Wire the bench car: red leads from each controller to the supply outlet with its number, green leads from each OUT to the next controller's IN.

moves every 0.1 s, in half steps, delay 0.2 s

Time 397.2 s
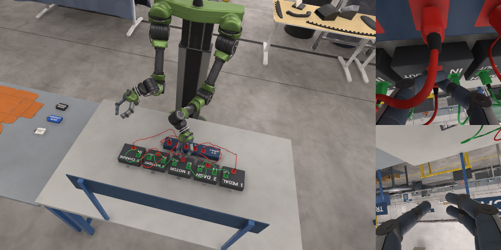C551 R426731451460534415589494455023t500479646i512520647m488519647e468768555 L518782419496576435595482473000t500505642i512504641m488485648e550763530

hold
hold
L502504500t500473482i500514491m500533483
L502496500t500487493i500501498m500521491
Lt500504501i500486504m500506497
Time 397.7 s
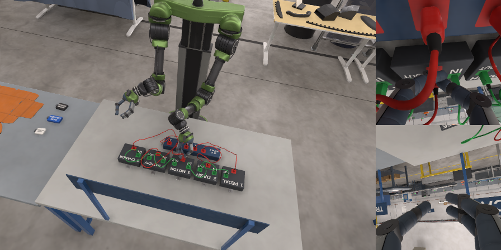C551 R426731451460534415589494455023t500479646i512520647m488519647e468768555 L518782419496576435595482473000t500505642i512504641m488485648e550763530

L502494500t500511503i500482505m500500499
L502490500t500511503m500501498
L500482498t500510503i500485505
L499478496t500504501i500485504
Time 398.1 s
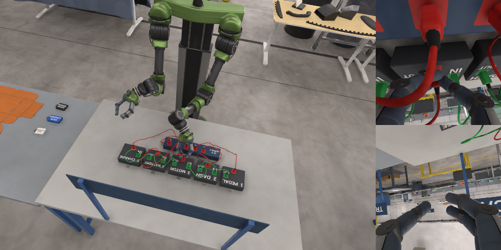C551 R426731451460534415589494455023t500479646i512520647m488519647e468768555 L518782419497577436595482473004t500512644i512497643m488483648e550763530

L499476496t500500501i500494501
L500482498t500498500i500499500
Li500502500
L502494500
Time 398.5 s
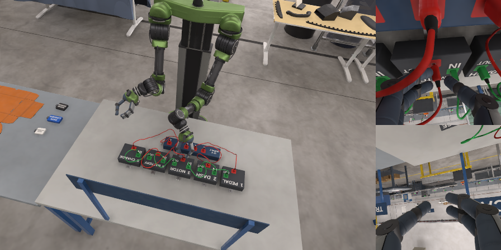C551 R426731451460534415589494455023t500479646i512520647m488519647e468768555 L518779418497577436594482473017t500518646i512483647m488485646e550762529

hold
hold
hold
Lt500494500i500506500m500504501
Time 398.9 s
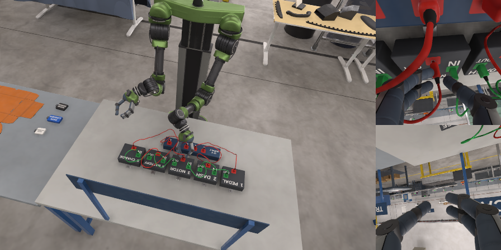C551 R426731451460534415589494455023t500479646i512520647m488519647e468768555 L518778418497577436594481473014t500516646i512485647m488485646e549762528

hold
Lt500494499i500501499m500504500
Lt500499500i500500499m500506500
Lm500506500
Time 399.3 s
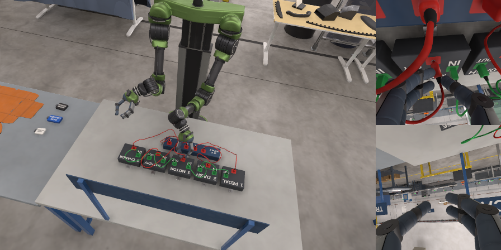C551 R426731451460534415589494455023t500479646i512520647m488519647e468768555 L518778418497577436594482473008t500512646i512486648m488488647e549762528

hold
Lm500506500
Lt500500499m500504499
Lt500493497i500505498m500505497
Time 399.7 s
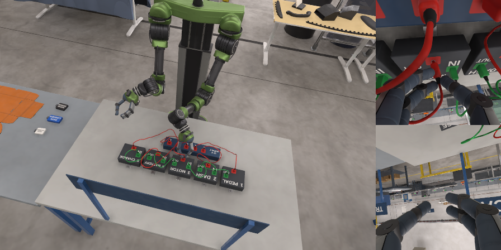C551 R426731451460534415589494455023t500479646i512520647m488519647e468768555 L518778418497577436594482473005t500512646i512486647m488493647e549762528

Lt500488495i500508497m500507496
Lt500490496m500506497
Lt500490496m500507497
Lt500490496i500509497
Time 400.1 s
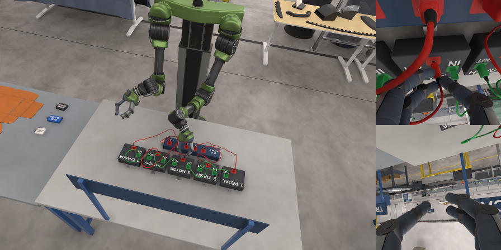C551 R426731451460534415589494455023t500479646i512520647m488519647e468768555 L518778418497577436594482473002t500510645i512486647m488494647e549762528

L502500502
L502502502
L502506500
L502510500
Lt500489495i500510496m500509496
Lt500487494i500511496m500510495
